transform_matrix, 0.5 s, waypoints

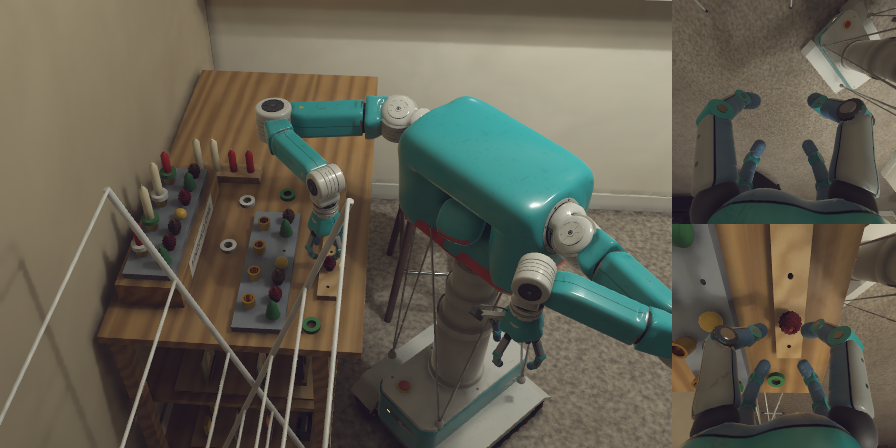R 361 -193 861, 2 0 -100, -3 100 0, 51, tips 0 -32 123, 33 0 123, 0 32 123, -32 0 123. L 306 338 964, -1 1 -100, 0 -100 -1, 70, tips 0 42 123, 41 0 123, 0 -41 123, -42 0 123. Base. Camera 1087 751 2100, -45 -56 -70, -78 63 0
right matrix: -0.999 -0.029 0.017 0.361 -0.029 1.000 0.002 -0.193 -0.017 0.002 -1.000 0.861; gripper: 0.051; thumb: 0.000 -0.032 0.123; index: 0.033 0.000 0.123; middle: 0.000 0.032 0.123; ring: -0.032 0.000 0.123
left matrix: 1.000 0.002 -0.006 0.306 0.002 -1.000 0.006 0.338 -0.006 -0.006 -1.000 0.964; gripper: 0.070; thumb: 0.000 0.042 0.123; index: 0.041 0.000 0.123; middle: 0.000 -0.041 0.123; ring: -0.042 0.000 0.123
base: 0.000 0.000 0.000

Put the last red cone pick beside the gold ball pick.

right matrix: -1.000 -0.029 0.004 0.349 -0.029 1.000 0.005 -0.193 -0.004 0.005 -1.000 0.854; gripper: 0.052
left matrix: 1.000 0.001 -0.006 0.306 0.001 -1.000 0.006 0.337 -0.006 -0.006 -1.000 0.963; thumb: 0.000 0.042 0.124; index: 0.042 0.000 0.123; middle: 0.000 -0.042 0.123
